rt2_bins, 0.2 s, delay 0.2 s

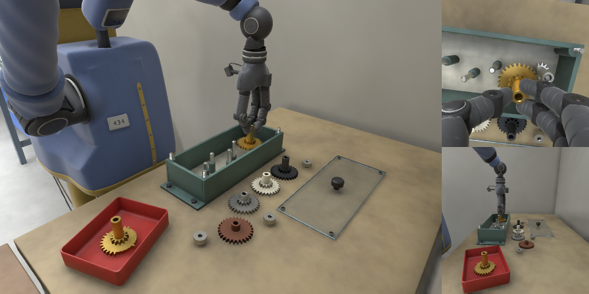R 549 127 929, 0 0 -100, -7 100 0, 4, tips 0 -14 176, 15 14 178, -15 12 178. Base. Camera 1000 -501 1283, -58 65 -48, 74 67 0

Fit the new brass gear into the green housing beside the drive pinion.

0 128 128 124 128 128 128 255 128 128 128 128 128 128 128 128 128 128 128 128
